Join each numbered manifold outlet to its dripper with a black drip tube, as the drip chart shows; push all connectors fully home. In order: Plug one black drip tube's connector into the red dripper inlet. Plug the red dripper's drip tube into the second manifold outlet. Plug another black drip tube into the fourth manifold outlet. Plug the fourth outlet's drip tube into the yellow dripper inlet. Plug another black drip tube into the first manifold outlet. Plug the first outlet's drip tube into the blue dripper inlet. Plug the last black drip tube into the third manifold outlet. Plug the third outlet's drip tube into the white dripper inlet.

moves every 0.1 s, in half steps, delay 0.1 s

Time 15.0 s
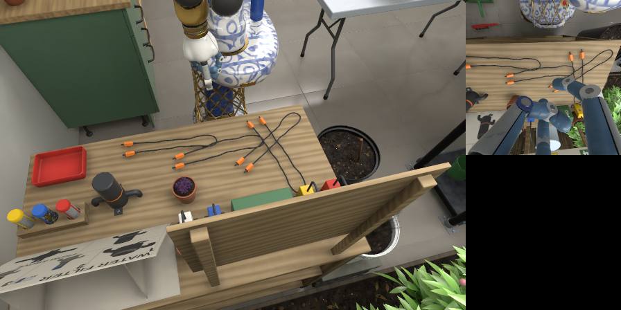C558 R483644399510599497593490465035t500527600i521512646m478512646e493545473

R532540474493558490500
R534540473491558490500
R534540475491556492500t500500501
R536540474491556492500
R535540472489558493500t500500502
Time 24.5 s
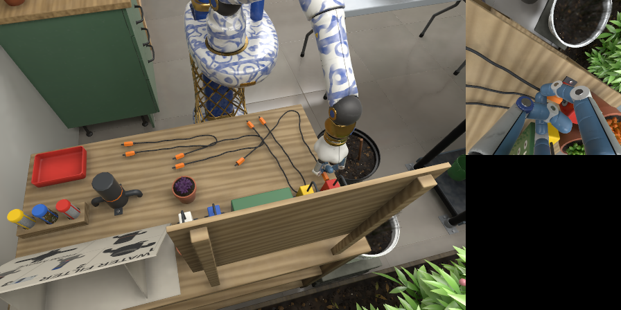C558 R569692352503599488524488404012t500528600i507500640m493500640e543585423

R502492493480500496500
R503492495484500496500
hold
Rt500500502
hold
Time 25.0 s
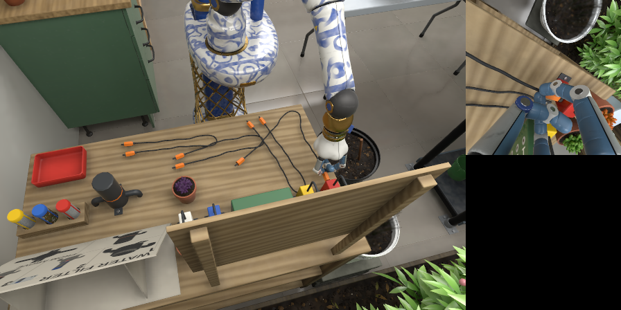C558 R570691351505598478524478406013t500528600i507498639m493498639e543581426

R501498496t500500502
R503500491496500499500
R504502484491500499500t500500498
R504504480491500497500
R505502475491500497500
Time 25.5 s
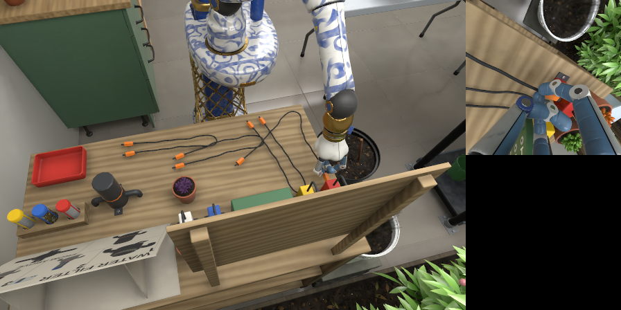C558 R570691350506597475524475406014t500528601i508496638m493495638e543582426

R506500473493500498500
R506500473
R506502477
R504500478
hold
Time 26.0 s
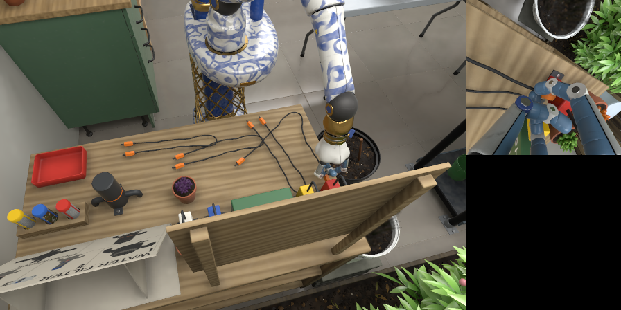C558 R571691347507596473524472407020t500528600i507490635m493489635e544583425

R504500484
R501500496
R498498507
R496498514
R496498516
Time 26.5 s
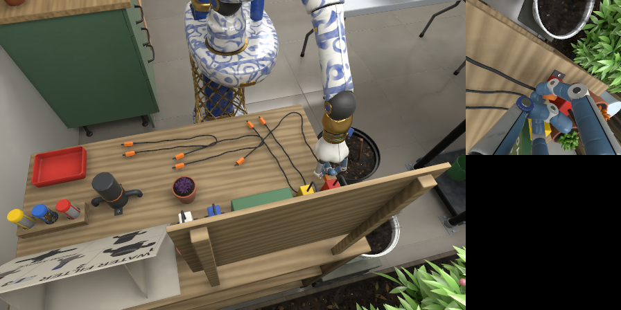C558 R570691348507596472524471407016t500528600i507494637m493493637e543582426

R498498513
R499498509
hold
hold
hold
hold
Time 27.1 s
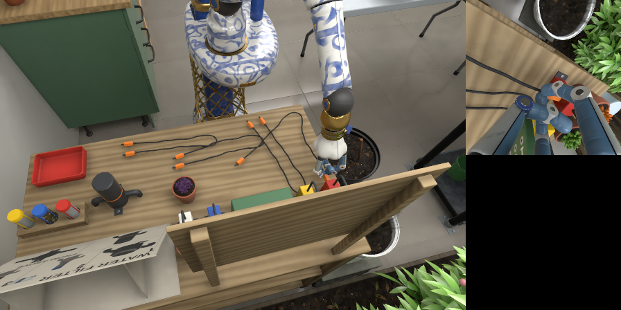C558 R570691350507596472524471407012t500528600i507501640m493500640e543580428

Rt500500502i507504502m493504502
Rt500499500i507504499m493504499
Ri507504499m493504499
Ri509505501m492505500
Ri511508505m489508505
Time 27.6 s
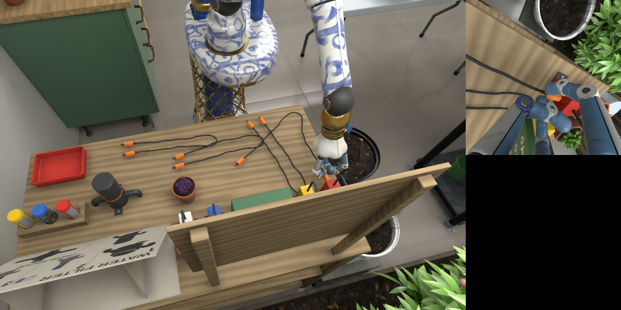C558 R570691351507596472524471407021t500527600i513505639m486504639e543580428

Ri506506505m494507505
Rt500501501i502504504m498504504
Ri501502503m499502503
Rt500501502i500501502
Rm500501502
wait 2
R498476507
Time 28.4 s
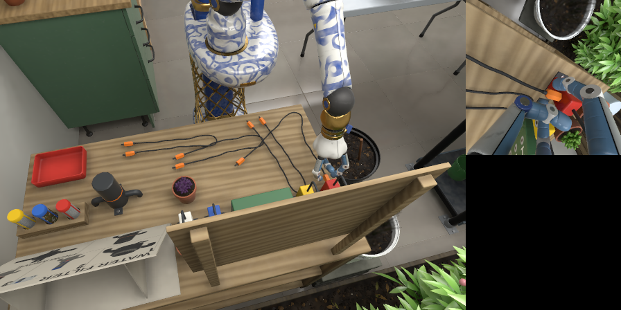C558 R570691351507596472524471407036t500529602i521512646m478512647e543580428

R490454516498502501500
R461452524496518501500
R430468532494536500500
R405486538492550500500
R390500538492558500500
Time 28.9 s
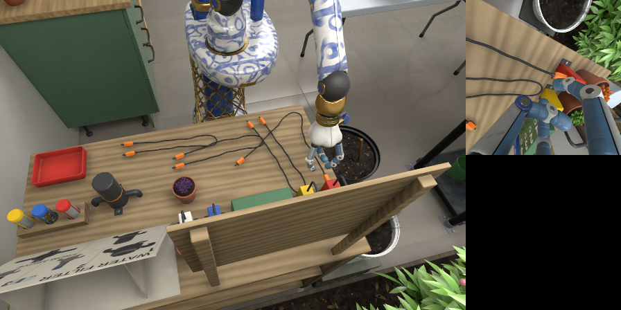C558 R562682355504595468511468406036t500528602i521512646m479513647e541571436

R383508536490560503500
R382508537491562505500
R383508536492564507500
R385510533490562507500
R396514530492556509500
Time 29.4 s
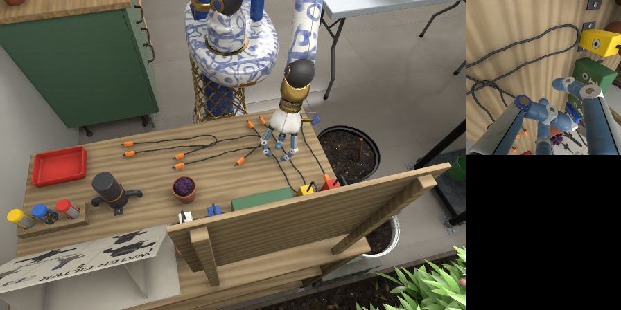C558 R531683365484592463462460417036t500529602i521512646m479512647e544568445

R412518525494548508500
R438528517496534508500
R467532508497518505500
R487522504
R494508502
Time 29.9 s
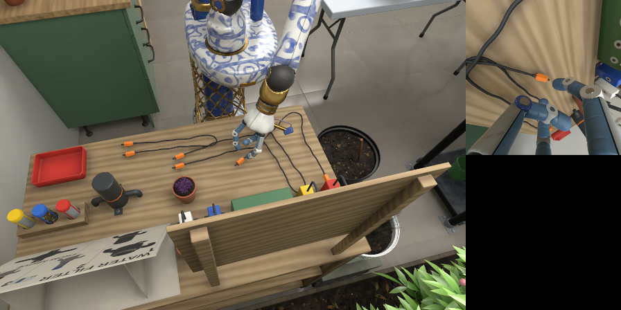C558 R511689370467588467437453438036t500529602i521512646m479512647e551574444

hold
hold
hold
hold
R503516501
R505530503
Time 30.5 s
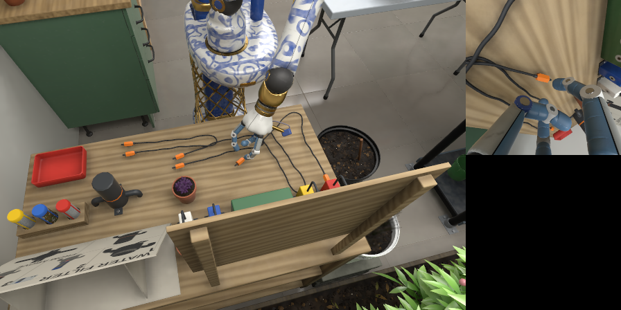C558 R510690370466588467437453438036t500529602i521512646m479512647e551575443

R507536502
R505534503
R501528502
R499522503
R501512502
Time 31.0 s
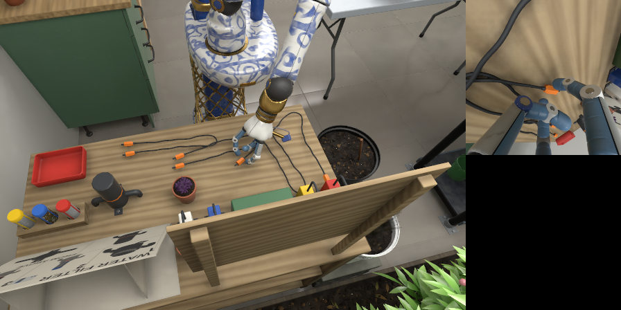C558 R511698371466588467437453438036t500528602i521512646m479512647e553580439

hold
R500500500
hold
hold
hold
hold
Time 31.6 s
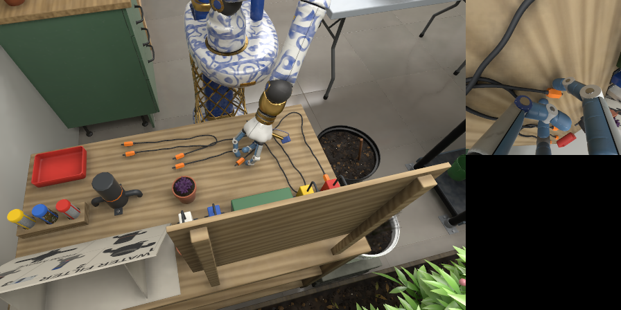C558 R511700371466588467437453438036t500529602i521512646m479512647e553581438

hold
Ri492495500m508495500
Ri485491492m515491492
Ri485491492m515491492
Ri485492491m515491491
Ri486492490m514492490
Ri486494489m515494489
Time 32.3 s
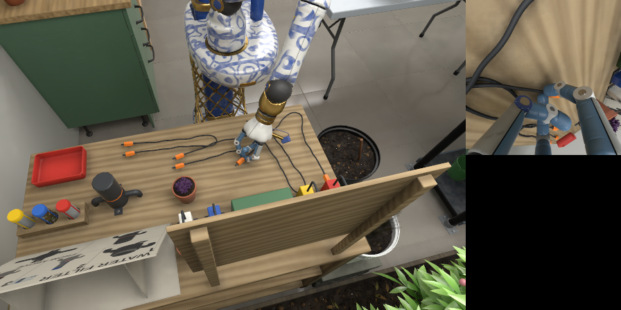C558 R511700371466588467437453438015t500528602i508503640m492503641e553581438

Ri487497491m514497491
Rm513500492
Rt500499498m512500493
hold
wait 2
R500500500508500491500
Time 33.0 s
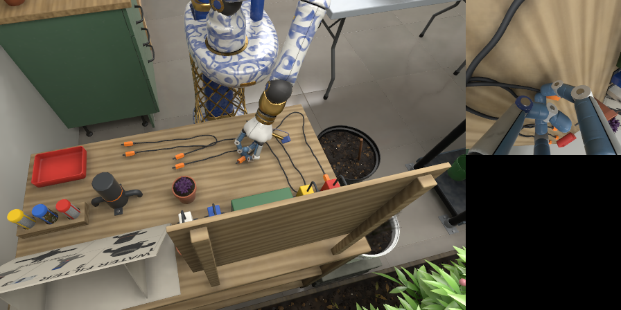C558 R511700371466588467437453438012t500528600i508500639m493499639e553581438

R500500500516500483500
R497498497521500479500
R497496497522500476500
R499496496523500474500
R497498497523500474500e432488462
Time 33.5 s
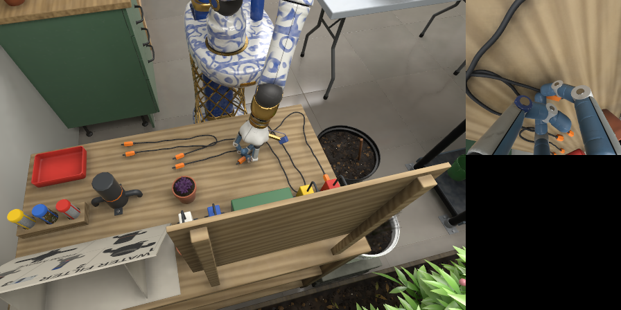C558 R511700371481597482431474433012t500527600i508500639m493499639e539575429

R499498496523500474500
R499494496522500476500
R499474498512500486500
R501456497503496495500
R508452491498480501500
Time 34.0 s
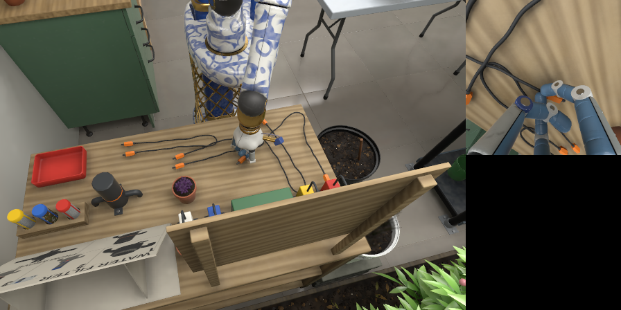C558 R512697371498600498429497430012t500528600i507500639m493499639e525572422

R511458480495462504500
R514468471495452504500
R515478468497448503500
R515484468496446501500
R513486469496446501500
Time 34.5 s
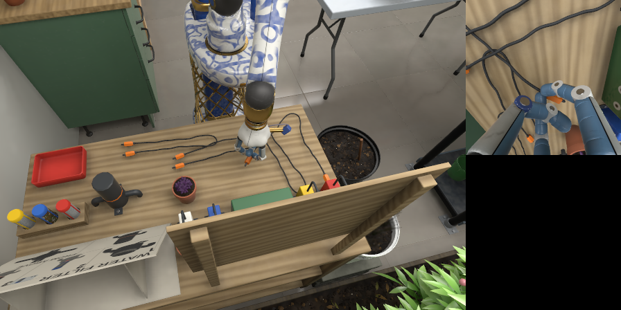C558 R515688364497600494461493408012t500527600i507500639m493499639e523568426

R515484468496446501500
R515486466497446499500
R514490464497450499500
R514498464496456499500
R515512460497464499500
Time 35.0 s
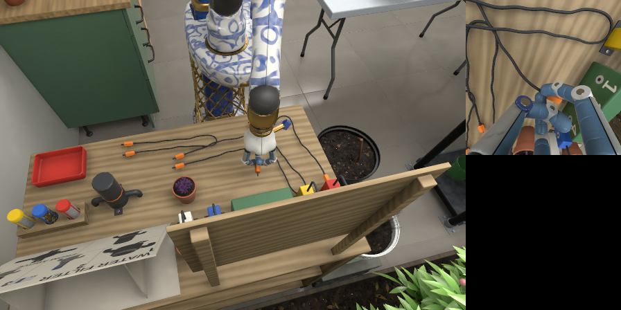C558 R519685355501600491508491401012t500528600i507500639m493499639e518569423

R512524457497476499500
R510526459497488499500
R510520465
R504512480
R500504494
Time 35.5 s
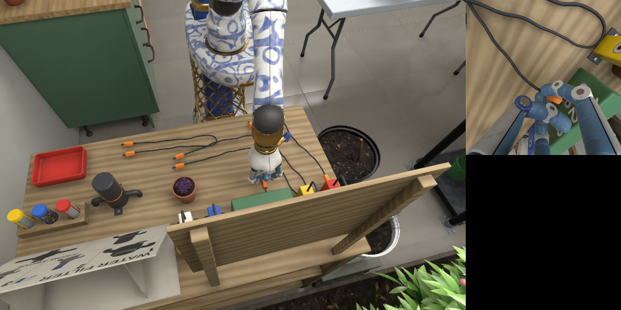C558 R522690345503599490524490403012t500527600i507500639m493499639e517576415

hold
hold
R498502492498496501500
R496504487497494499500
R495506485497496499500
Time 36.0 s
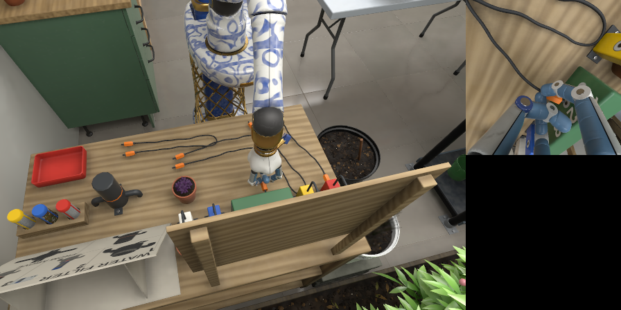C558 R522691344503599489525489404012t500528600i507500639m493499639e517577415

R496506487
R497508490
R495508491
R497504490
R501500489497500499500
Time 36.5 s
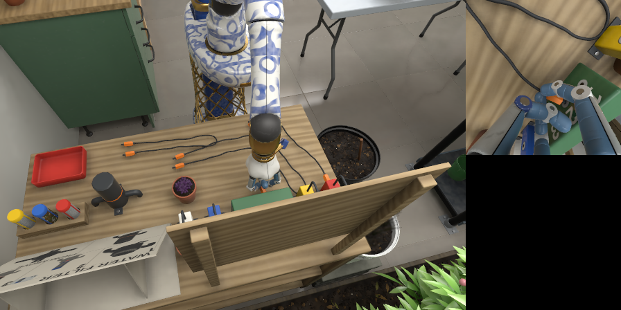C558 R521693341503599488526488404012t500527600i508499638m493499638e516580412

R503494491489500497500
R505492490480500496500
R506492492484500496500
R503496495493500498500
hold
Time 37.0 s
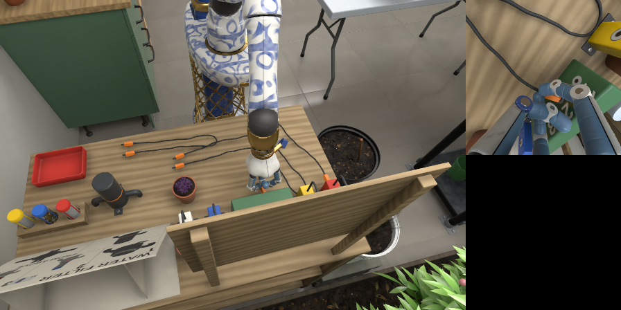C558 R522692340506598479526478406013t500528600i508497637m493496637e515578414

hold
R503498491496500499500
R506498486491500499500
R506500479489500497500
R507500475491500497500
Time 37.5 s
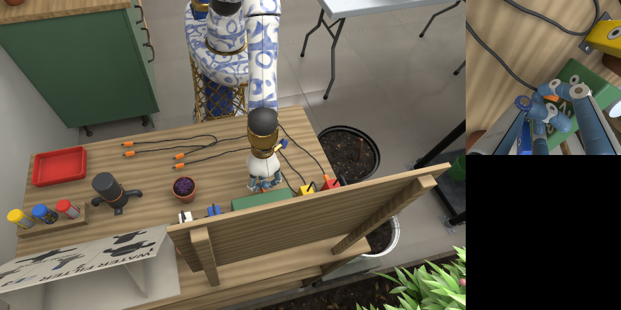C558 R522692339507597475526475407015t500527600i508494637m493493636e514577414

R506500473493500498500t500500499
R507500475i488507496m511508497
R505500475i487507496m512509497
R506502477
Rt500500501
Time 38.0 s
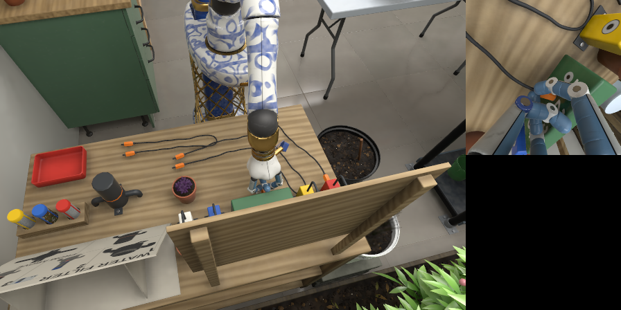C558 R523692336508596473526472408021t500527599i508489634m493488633e514578413

hold
R502500493
R499498504
R497498511
R498498515
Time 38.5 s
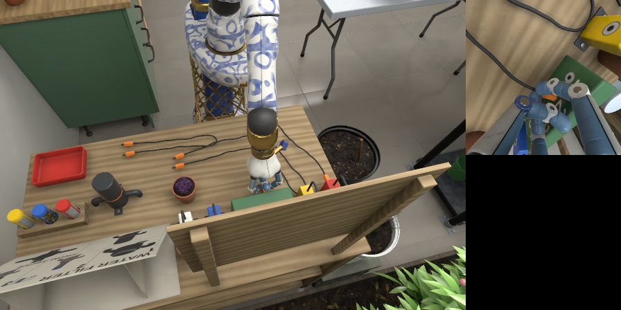C558 R523692337508596472526471408016t500527600i508493636m493492636e513577414

R497498511t500500499
R498500507i487500493m513502494
R499500504i487498491m513500492
Ri486497491m513499492
Rt500500501
hold
Rt500501502i509505504m491505504
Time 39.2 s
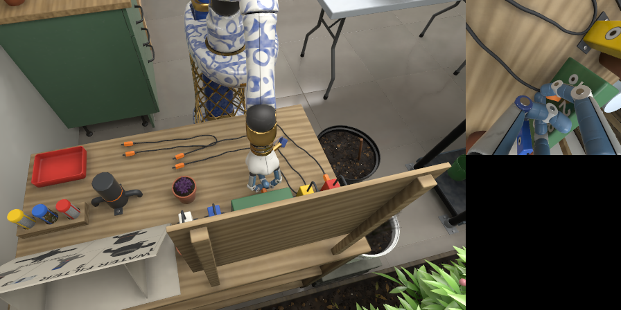C558 R522692339508596472526470408012t500527600i507499639m493498638e513575415

Ri507504499m493504499
Rt500501502i507504499m493504499
Rt500500501i509506501m491506501
Rt500499498i511509506m489510506
Ri505506505m495507505
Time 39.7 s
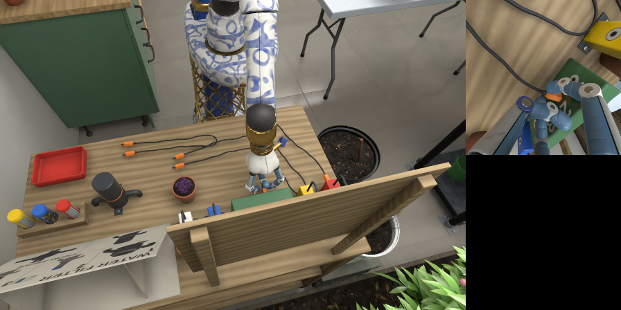C558 R522692339508596472526471408027t500528602i517506639m483505639e513575415

Ri501504504m499504504
Ri500502503m500502503
Rm499502503
Rt500500501i500501502
Rt500501501
Rt500501501
Rt500501502m501500500
R500496500
R500476506
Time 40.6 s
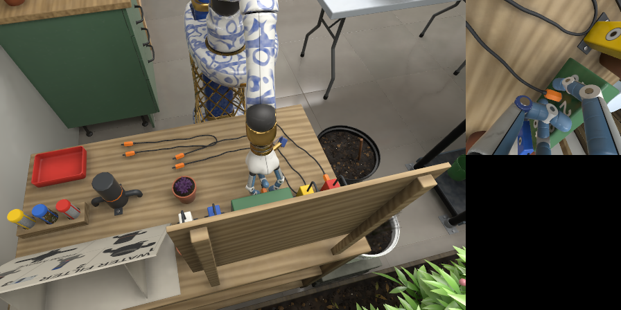C558 R522692339508596472526471408036t500529602i521512647m478512647e513575415

R498458513500504500500
R498454528500520500500
R501464537498536501500
R503480543498548501500
R503494545498556501500
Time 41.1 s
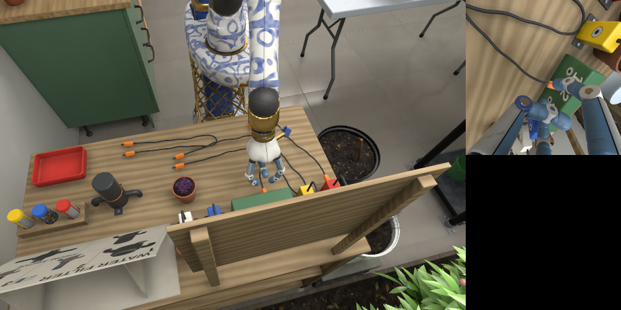C558 R522683345504595470513470406036t500529603i521512647m479512646e516568423

R505504544497560503500
R505504544497560503500
R505504544497558503500
R503504543497558503500
R504504541497558505500
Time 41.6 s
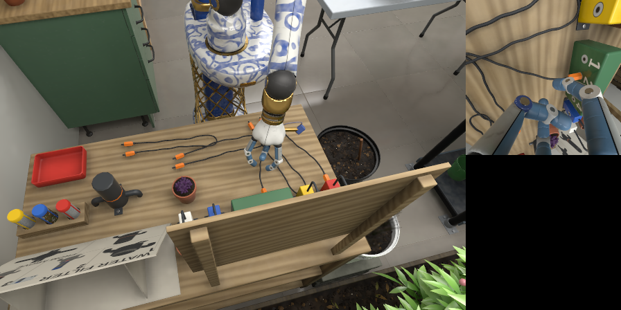C558 R522682357487594469463466413036t500529603i521512647m479512646e534567435

R504504541499560504500
R504504539499560504500
R501504537497558505500e567544534
R502504539498558507500
R504504539500560506500
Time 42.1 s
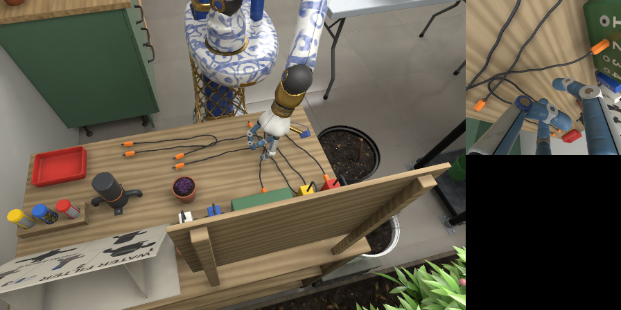C558 R523683367470593478424463446036t500529603i521512647m479512646e552575445

R500504535501558504500
R498504534501558504500
R499502536502558506500
R499502536502558506500
R497502537502558506500
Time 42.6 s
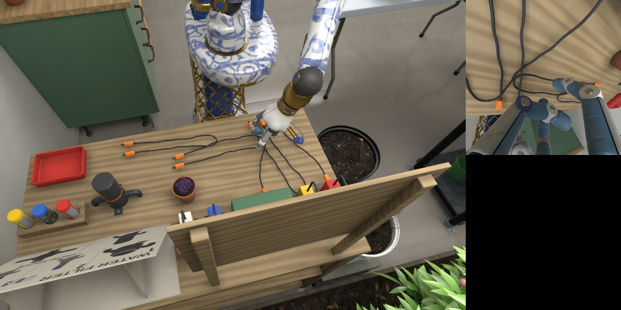C558 R523684378460591497409460493036t500529603i521512647m479512646e562585449

R495502537502560506500
R497504537501558504500
R494504535503556503500
R492504536503556503500
R493506531503552503500
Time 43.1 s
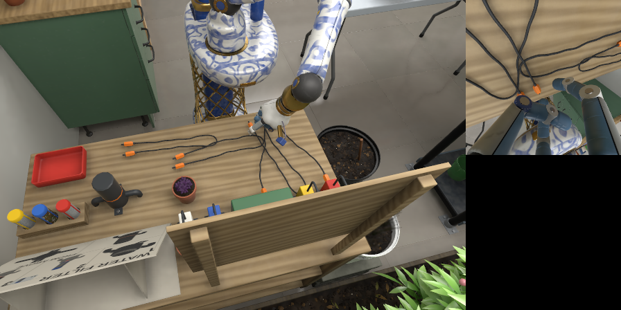C558 R522684389461590520420456541036t500529603i521512647m479512646e565592446

R494510529503548503500
R494516527505542503500e500520481
R496522520504530501500e501520483
R497524511502518499500e502520485
R498516507500508500500e500508494
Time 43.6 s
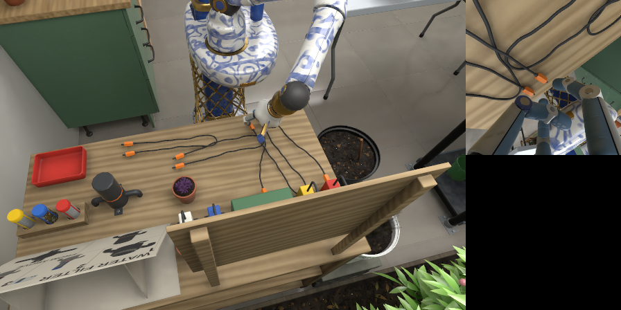C558 R520688397470588536444453568036t500529603i521512647m479512646e565596442

R499506503e499502498
hold
hold
R501516497
R503530497500498500500
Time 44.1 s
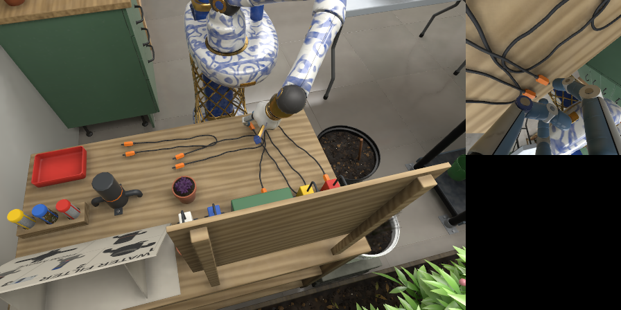C558 R520690397471588537447453570036t500529603i521512647m479512646e565598441

R503536497500496500500
R502532499
R500528500
R500522500
hold
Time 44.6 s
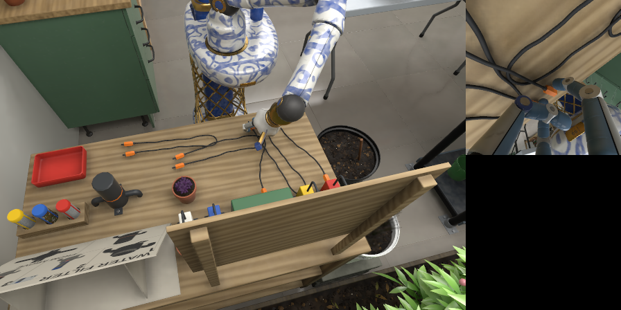C558 R521699397470588537445453569036t500529603i521512647m479512646e566603438

R500502500
hold
hold
Ri492495501m508495500
Ri485491493m515491493
Ri485491492m515491492
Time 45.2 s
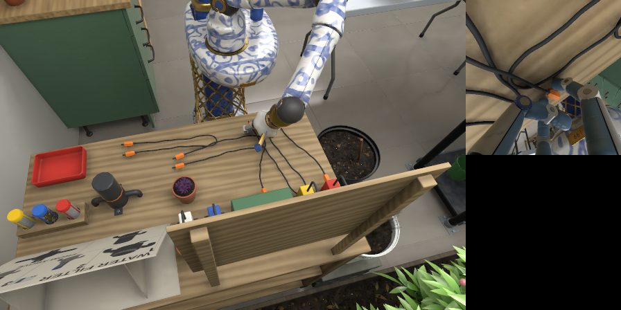C558 R521700397471588537445453569031t500529603i518511648m483510647e566603438

Ri485491491m515491491
Ri486492490m514493490
Ri485493490m515495490
Ri486496491
Rt500499498i487498492m513499492
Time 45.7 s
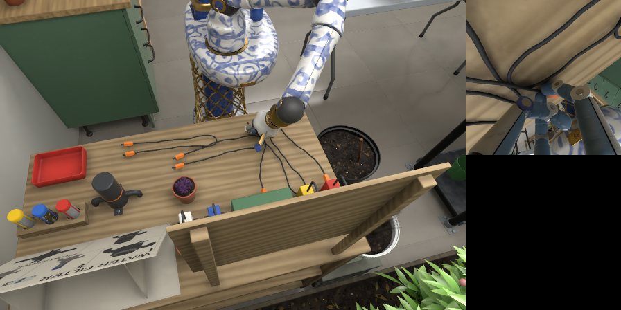C558 R521700397471588537445453569013t500529603i508500641m492500640e566603438

Rt500499497
hold
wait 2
R500500500491500492500
R498500501481500487500
R499498503476500482500
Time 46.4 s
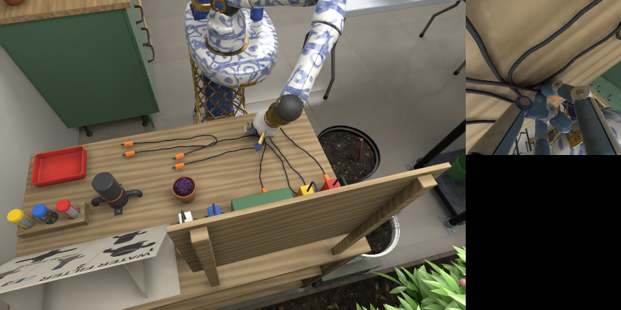C558 R521700397474591533444458571013t500528600i508501640m492500639e566602439

R501498502475500480500
R498500501475500479500e484452515
R498500501473500479500
R499500503473500481500
R499496503476500482500
